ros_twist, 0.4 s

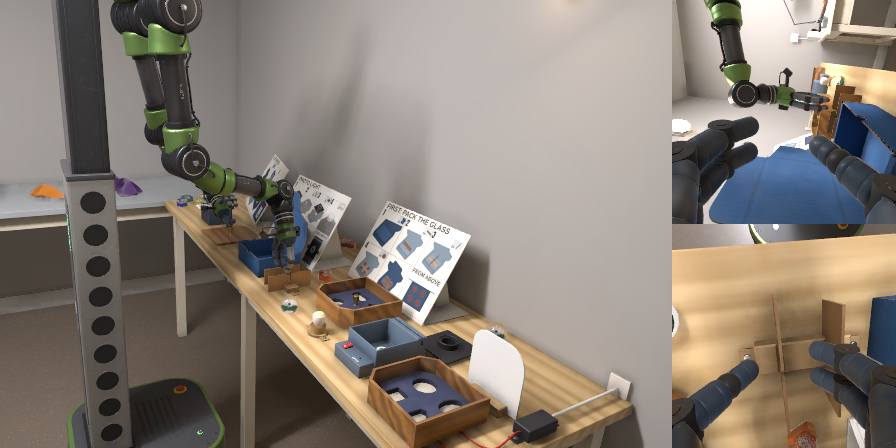R 419 -189 89, 1 10 -99, 0 99 10, 40, tips 0 -29 145, 12 28 147, -12 28 147. L 371 168 174, 1 -99 10, 0 -10 -99, 40, tips 0 29 146, 12 -28 147, -12 -28 147. Base. Camera -244 -1605 714, 49 82 -29, 86 -50 6

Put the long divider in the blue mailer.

right_twist: {linear: {x: 0.004, y: 0.000, z: -0.002}, angular: {x: 0.00, y: 0.00, z: 0.00}}
right_gripper: {position: 0.040}
right_thumb: {thumb_x: 0.000, thumb_y: 0.000, thumb_z: 0.000}
right_index: {index_x: 0.000, index_y: 0.000, index_z: 0.000}
right_middle: {middle_x: 0.000, middle_y: 0.000, middle_z: 0.000}
left_twist: {linear: {x: 0.005, y: 0.000, z: -0.001}, angular: {x: 0.00, y: 0.00, z: 0.00}}
left_gripper: {position: 0.040}
left_thumb: {thumb_x: 0.000, thumb_y: 0.000, thumb_z: 0.000}
left_index: {index_x: 0.000, index_y: 0.000, index_z: 0.000}
left_middle: {middle_x: 0.000, middle_y: 0.000, middle_z: 0.000}
cmd_vel: {linear: {x: 0.000, y: 0.000}, angular: {z: 0.000}}
